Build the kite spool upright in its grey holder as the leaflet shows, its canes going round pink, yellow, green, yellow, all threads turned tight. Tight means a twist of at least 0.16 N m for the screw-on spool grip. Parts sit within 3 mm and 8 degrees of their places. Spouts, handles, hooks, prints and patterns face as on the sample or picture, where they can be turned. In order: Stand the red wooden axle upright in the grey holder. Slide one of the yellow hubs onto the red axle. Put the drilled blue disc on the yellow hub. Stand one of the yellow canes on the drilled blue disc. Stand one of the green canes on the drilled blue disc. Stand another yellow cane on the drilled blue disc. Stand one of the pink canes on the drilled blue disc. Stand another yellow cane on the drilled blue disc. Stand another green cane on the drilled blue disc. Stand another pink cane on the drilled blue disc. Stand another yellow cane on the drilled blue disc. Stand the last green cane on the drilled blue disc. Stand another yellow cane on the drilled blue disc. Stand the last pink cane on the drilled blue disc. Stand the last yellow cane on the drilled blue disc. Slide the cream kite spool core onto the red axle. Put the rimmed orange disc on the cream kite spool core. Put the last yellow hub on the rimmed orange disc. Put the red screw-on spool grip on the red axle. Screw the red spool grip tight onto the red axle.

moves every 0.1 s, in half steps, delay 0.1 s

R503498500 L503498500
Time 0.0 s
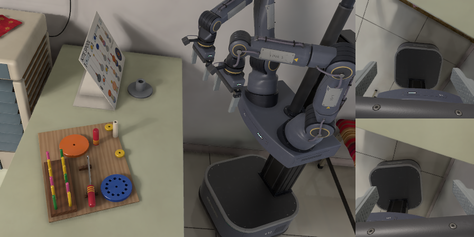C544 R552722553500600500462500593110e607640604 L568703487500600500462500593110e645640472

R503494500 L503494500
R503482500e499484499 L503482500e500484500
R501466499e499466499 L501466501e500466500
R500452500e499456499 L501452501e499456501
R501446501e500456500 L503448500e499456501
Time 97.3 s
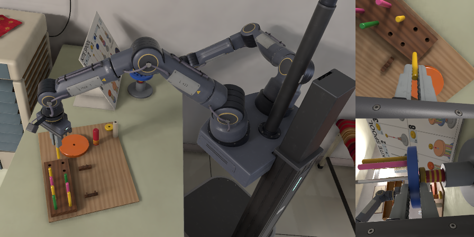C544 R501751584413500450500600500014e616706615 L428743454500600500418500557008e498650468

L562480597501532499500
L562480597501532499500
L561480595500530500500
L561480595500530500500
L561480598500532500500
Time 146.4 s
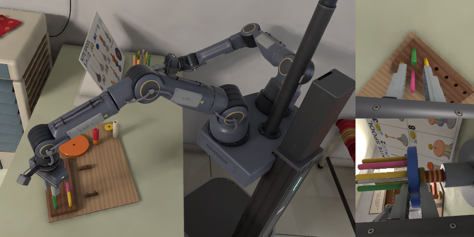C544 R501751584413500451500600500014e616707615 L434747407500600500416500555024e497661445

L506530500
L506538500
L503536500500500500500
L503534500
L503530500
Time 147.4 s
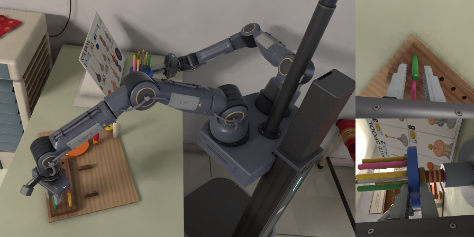C544 R501751584413500451500600500014e616707615 L434758406500600500416500555024e495667445

hold
hold
hold
hold
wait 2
L501474501
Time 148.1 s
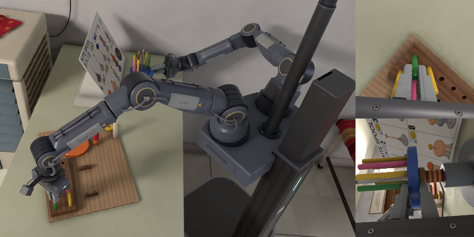C544 R500751584413500451500600500014e616707615 L434758406500600500416500555008e495667445

L503446500
L503420500
L506410506
L513410530500504500500
L525422558500510500500
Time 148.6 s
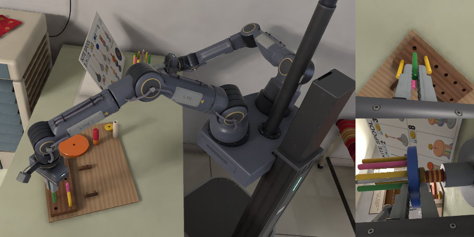C544 R500751584413500451500600500014e616707615 L435740409500600500417500556008e499656447

L531442583500514500500
L537460597501518499500
L538472604501518499500
L539474603500518500500
L538472604500518500500
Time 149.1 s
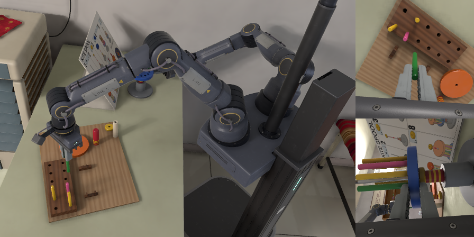C544 R500751584413500451500600500014e616707615 L442730431500600500425500566008e507640457

L539472606500520500500
L538474601501518499500
L539476606501518499500
L537478603500518500500
L539478606500520500500
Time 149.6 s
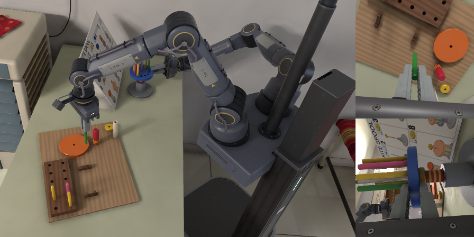C544 R500751584413500451500600500014e616707615 L452724458500600500437500578008e519628464

L538480604500518500500
L540482608500518500500
L538486604500518500500
L539486606501520499500
L539490606501520499500
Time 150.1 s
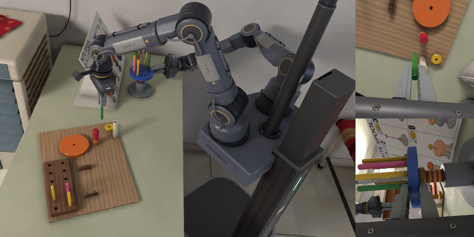C544 R501751584413500451500600500014e616707615 L461720486500600499451500587008e527622468

L538492607500518500500
L538494604500518500500
L538494604500518500500
L539498606500520500500
L540500608500520500500
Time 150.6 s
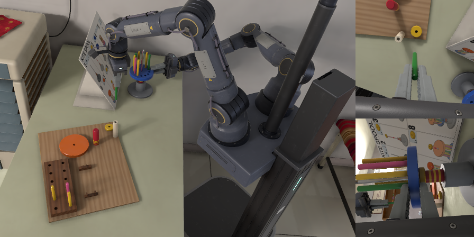C544 R501751584413500451500600500014e616707615 L472718516500600499469501595008e528621477

L540500608501518499500
L538500604503518500500
L539500606501520501500
L539502606500520500500
L538504604500518500500
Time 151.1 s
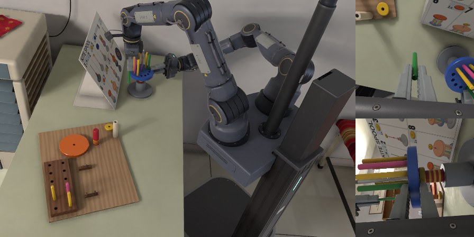C544 R501751584413500451500600500014e616707615 L481719541500600499484501599008e527624487

L535506599500514500500e489526560
L532514590501510501500
L528522577503506500500
L525524563
L520524551
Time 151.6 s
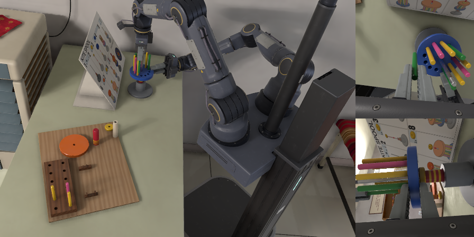C544 R501751584413500451500600500014e616707616 L489723565500600500494500600008e525630502

L513514530
L504504510500500500500
hold
hold
hold
hold
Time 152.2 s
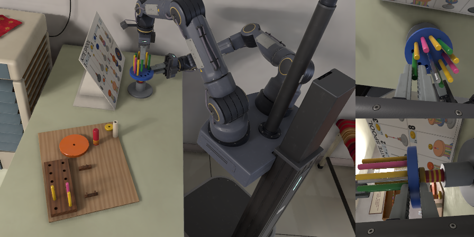C544 R501751584413500451500600500014e616707616 L491725570500600500494500600008e525633508

L500500497
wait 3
L504512496
L507524493
L506528494
L504522496
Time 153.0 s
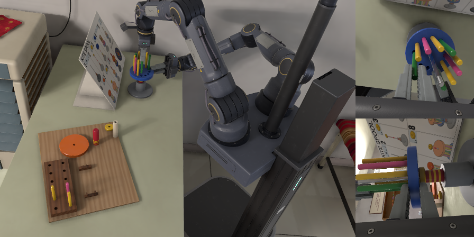C544 R501751584413500451500600500014e616707616 L491728570500600500494500600008e525633509

L501518499
L501518499
L501518499
L503518497
hold
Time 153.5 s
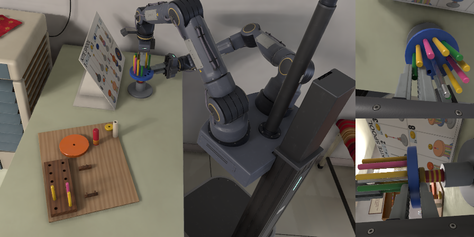C544 R501751584413500451500600501014e616706616 L491734570500600500494500600008e524635510

L501506499
hold
hold
L501498499
hold
hold
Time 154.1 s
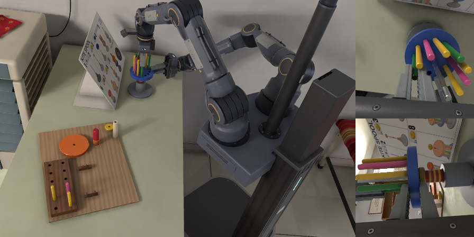C544 R501751584413500451500600501014e616707615 L491734570500600500494500600008e524635510

hold
L501500499500500500516
hold
hold
hold
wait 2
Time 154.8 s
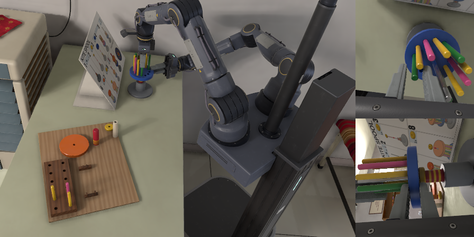C544 R501751584413500451500600500014e616707616 L491734570500600500494500600024e524635510

L501496499
L503478497
L501456496
L494450469500502500500
L485462435499506501500
L475476408500506500500
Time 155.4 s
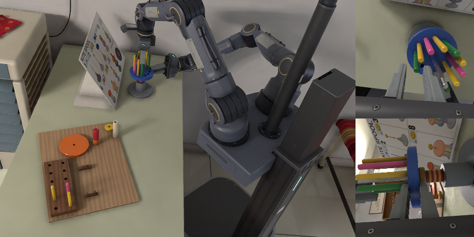C544 R501751584413500451500600500014e616707616 L491727568500600500495500600024e525632507

L470486396500506500500
L469492391500508500500
L469492389500508500500
L470492393500508500500
L470492393500508500500
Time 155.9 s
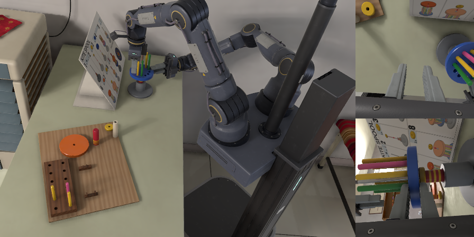C544 R501751584413500451500600500014e616707616 L483724542500600500501500600024e525625488

L470494390499508501500
L472496391499506501500
L470498390499506499500
L470502393499506499500
L470506393500508500500
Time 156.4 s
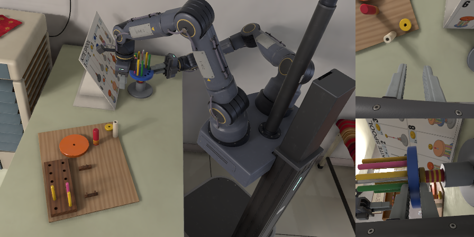C544 R501751584413500451500600500014e616707615 L475723513500600500508500600024e528622473

L472508394500508500500
L470510390500508500500
L470512393499508501500
L470516396499506501500
L470518396500506500500
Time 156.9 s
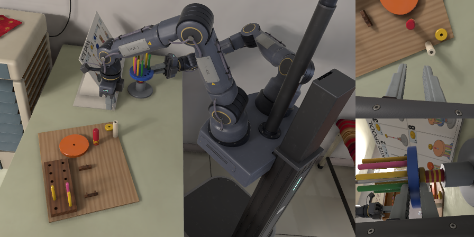C544 R501751584413500451500600500014e616707615 L466725485500600500515500599024e528622465

L470522396500508500500
L473524396500508500500
L475526397499508501500
L473526396499506501500
L472528397500506500500
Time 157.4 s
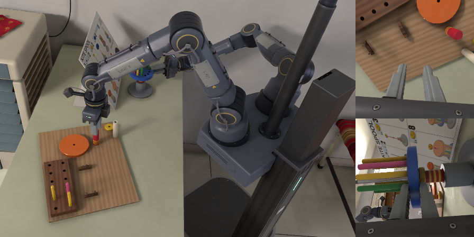C544 R501751584413500451500600500014e616707615 L458732458500600500521500598024e522626460

L472530400501508501500
L472532397500508503500
L472532397499506501500
L472532397499506501500
L473532401500508500500
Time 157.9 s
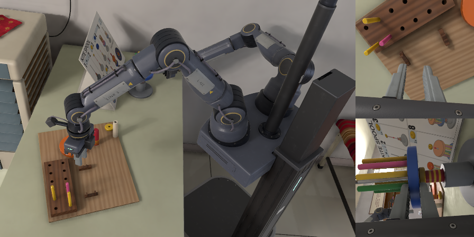C544 R501751584413500451500600500014e616707615 L450740431500600500527500596024e511637453

L478528411500506500500
L484520431499504501500
L491510461
L497502483
hold
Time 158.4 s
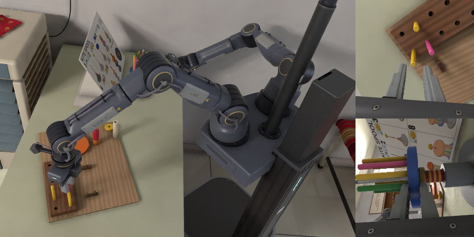C544 R500751584413500451500600500014e616707615 L445747411500600500532500595024e504649444

L503498500
hold
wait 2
L504496501
hold
hold
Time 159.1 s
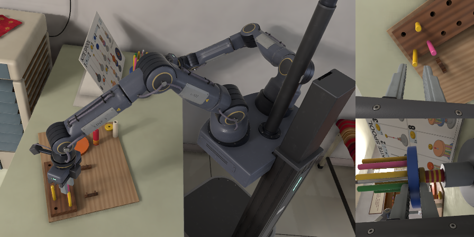C544 R500751584413500451500600500014e616707615 L445747411500600500532501595024e504649444

hold
L503514500503502500500
L506530500
L506538500
L504534501
L503532500
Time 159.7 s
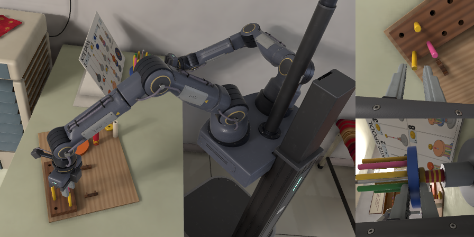C544 R500751584413500451500600500014e616707615 L445752411500600501532499595024e503652443

L503530500
L501518499
hold
L503498500
L503498500500500500476
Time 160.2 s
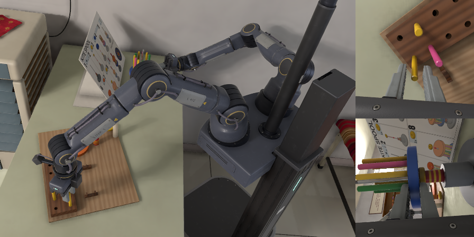C544 R500751584413500451500600500014e616707615 L445758411500600501532499595024e501655442

hold
hold
hold
hold
hold
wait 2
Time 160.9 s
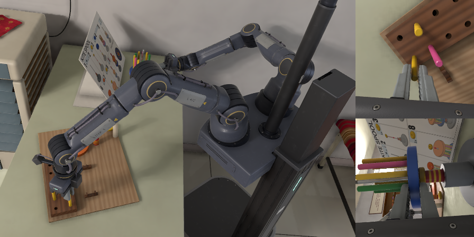C544 R500751584413500451500600500014e616707615 L445759411500600501532499595009e501655442

hold
hold
L503472500
L504446504
L510430521500504500500
L517430542500510500500
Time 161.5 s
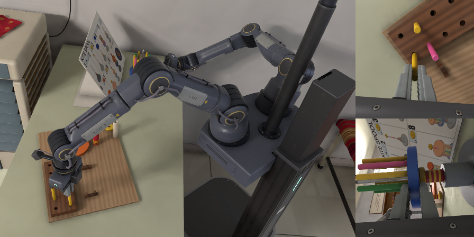C544 R500751584413500451500600500014e616707615 L445752411500600501533500595008e503652443

L526444573500516500500
L534466594500520500500
L537476611500524500500
L538480613500524500500
L540480611501524499500
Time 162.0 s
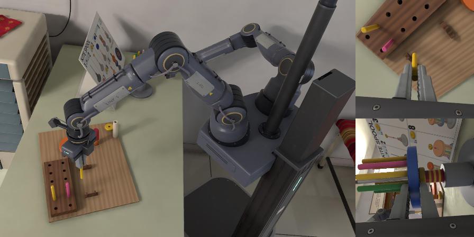C544 R500751584413500451500600500014e616707615 L452741434500600500548500588008e512637451

L540480608501524499500
L538480613500524500500
L537482608500524500500
L537480608501524499500
L538480613501524499500
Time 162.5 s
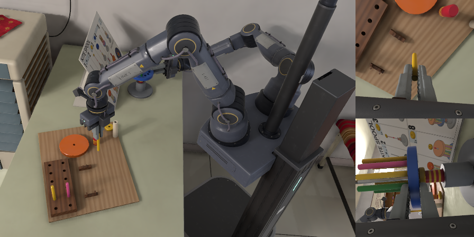C544 R500751584413500451500600500014e616707615 L462737462500600500566500575008e521627459

L538480610500524500500
L540482611500524500500
L538480610500524500500
L538480610500524500500
L538480610500524500500
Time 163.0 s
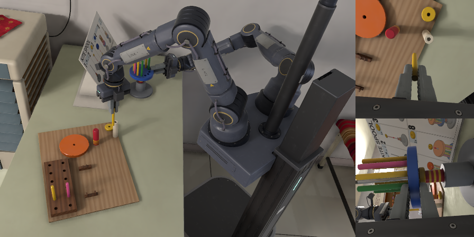C544 R501751584413500451500600500014e616707615 L471732491500600500581500559008e526623464

L538482610501524499500
L537482608501524499500
L537482608500524500500
L538480610501524501500
L538480610501524501500
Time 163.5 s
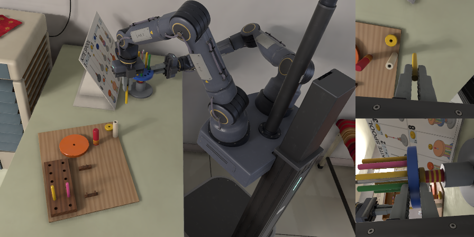C544 R501751584413500451500600500014e616707615 L481727520501600499592500540008e525623472

L538480610501524499500
L537482611501524499500
L537482611500524500500
L538482607500524500500e485524561
L538484607500524500500
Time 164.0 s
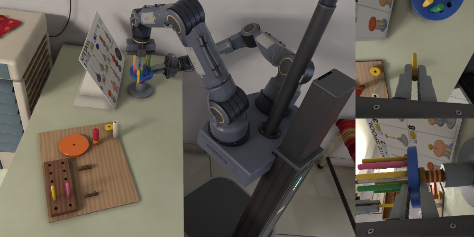C544 R501751584413500451500600500014e616707615 L491722552501600499599499517008e522628489

L535488604501522501500
L532500596501516501500
L529514582
L522524566501504499500
L519526555
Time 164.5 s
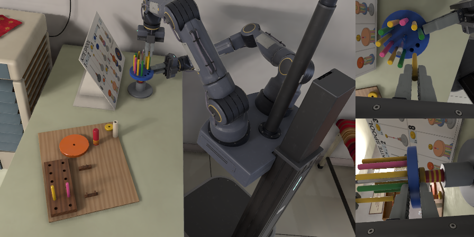C544 R501751584413500451500600500014e616707616 L498723574501600499600500506008e521634503

L512516531
hold
hold
hold
hold
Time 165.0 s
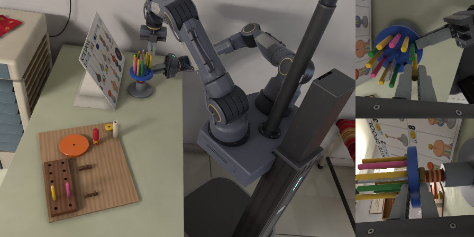C544 R501751584413500451500600500014e616707616 L500726580501600500600499505008e521638510

hold
L500500497
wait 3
L501512496500500503500
L503524494
L501526496
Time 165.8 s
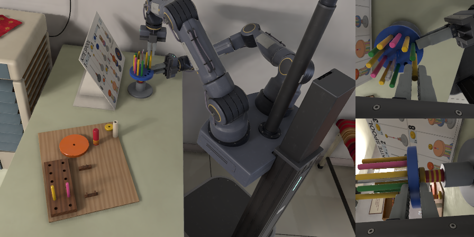C544 R501751584413500451500600500014e616707616 L500727579500600500600500505008e521638510

L501520499
L501516499
L503514497
L501516499
L501518499
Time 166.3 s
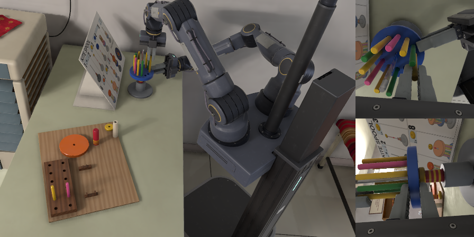C544 R501751584413500451500600500014e616707616 L500733579500600500600500505008e520639511

hold
R501496499 L500506497
hold
hold
L501498499
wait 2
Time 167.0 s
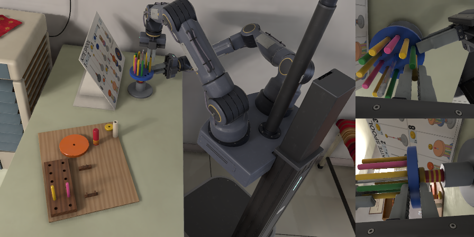C544 R501751584413500451500600500014e616707615 L500734579500600500600500505008e520640512

hold
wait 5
L501498499500500500516
hold
hold
hold
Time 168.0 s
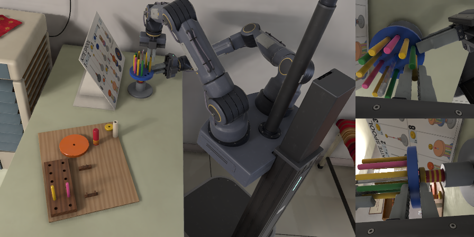C544 R501751584413500451500600500014e616706616 L500734579500600500600500505013e520640512

hold
hold
L501486499
L500462497
L501432499
L503410497
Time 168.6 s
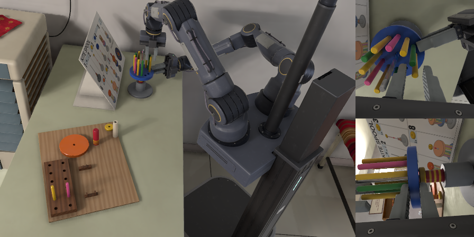C544 R501751584413500451500600500014e616706616 L500731579500600500600500505024e520639511

L493412482500498500500
L474434452500494500500
L457466424500490500500
L447496406500488500500
L442516402500488500500
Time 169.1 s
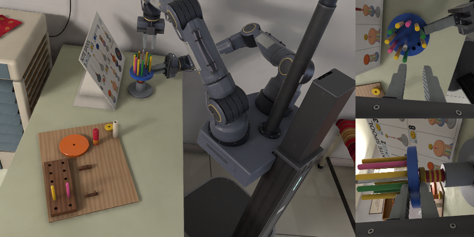C544 R501751584413500451500600500014e616706616 L495713571500600500600500508024e522631500

L442522402500488500500
L441522400500488500500
L441520397499488501500
L442520399499488501500
L445520399500488500500
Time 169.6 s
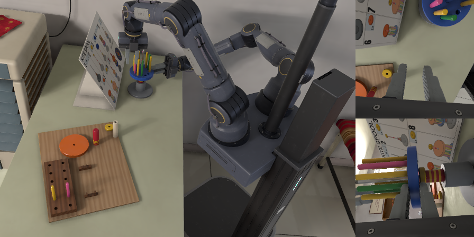C544 R501751584413500451500600500014e616706616 L479718545500600500598500519024e520628485

L445522399500488500500
L446522395500488500500
L452522397500488500500
L455522394500486500500
L458522394499486501500
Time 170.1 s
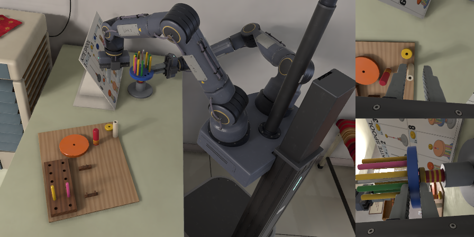C544 R501751584413500451500600500014e616706616 L463725516500600500595500531024e518628473

L459522390499486501500
L463522392500488500500
L468522390500488500500
L470524390501486501500
L473524387499486501500
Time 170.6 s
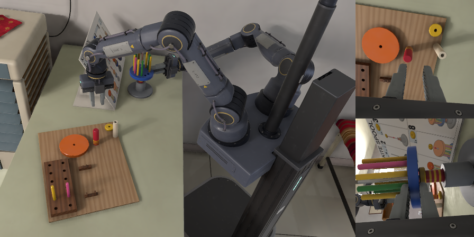C544 R501751584413500451500600500014e616706616 L454731491500600500591500541024e516630466

L477524386499486501500
L480522389500486500500
L482524387500486500500
L484524384500486500500
L487524384499486501500
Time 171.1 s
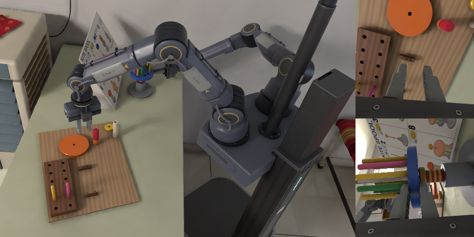C544 R501751584413500451500600500014e616706616 L447737461500600500585500552024e512635458

L490524387499486501500
L492524386500486500500
L490524384500486500500
L490520395499488501500
L493516415499490501500
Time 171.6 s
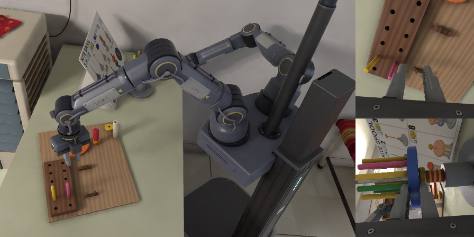C544 R501751584413500451500600500014e616706616 L443744432500600500578500563024e507643448

L496510443
L501504473500496500500
L503500494
hold
hold
